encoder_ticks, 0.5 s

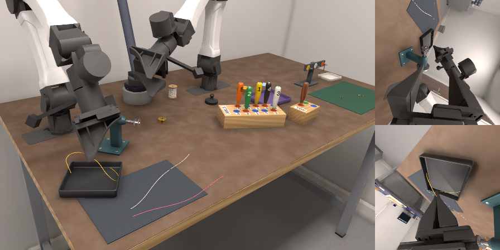R joints 1 -28 146 28 90 -65, 324 -335 64, 57 1 -82, -76 41 -51, 0. L joints 74 -2 134 -21 99 -81, 250 -116 161, 40 -85 -35, 24 -27 93, 60. Camera 885 -571 463, -65 60 -47, 66 75 6
2058,1728,3710,2362,3069,1306,0,2891,2026,3570,1806,3171,1128,60

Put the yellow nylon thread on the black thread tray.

2057,1750,3775,2231,3076,1593,0,2891,2026,3570,1806,3171,1128,60
